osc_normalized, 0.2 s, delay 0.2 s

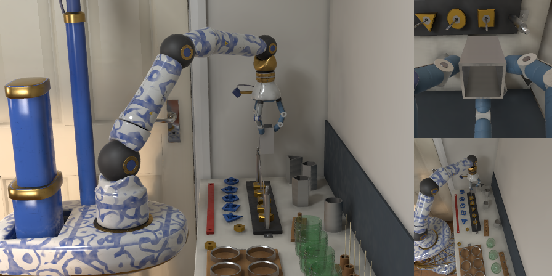R 473 347 218, 2 1 -100, 52 86 1, 44, tips 0 -32 147, 27 15 147, -23 13 146. Base. Camera 326 -1633 720, -2 97 -26, 100 1 -3

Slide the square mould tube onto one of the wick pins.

[-0.014, 0.006, -0.033, 0.000, 0.000, 0.000, 0.60, 0.000, 0.000, 0.000, 0.000, 0.000, 0.000, 0.000, 0.000, 0.000, 0.000, 0.000, 0.000]
